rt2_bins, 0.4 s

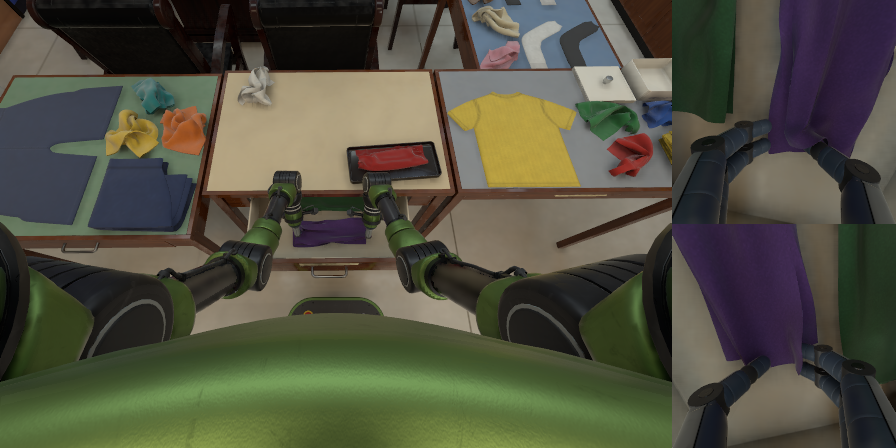R 461 -122 661, 7 0 -100, 99 -9 7, 28, tips 0 -23 146, 12 21 147, -12 22 147. L 467 145 662, 7 0 -100, -99 -9 -7, 28, tips 0 23 145, 12 -22 146, -12 -21 146. Base. Head 0 69. Camera 90 0 1638, 36 0 -93, 0 -100 0

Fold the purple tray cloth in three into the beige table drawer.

0 127 128 136 128 128 128 198 128 129 128 128 128 128 128 127 128 127 128 135 128 128 128 198 128 128 128 128 129 128 128 129 128 128 128 128 128 128
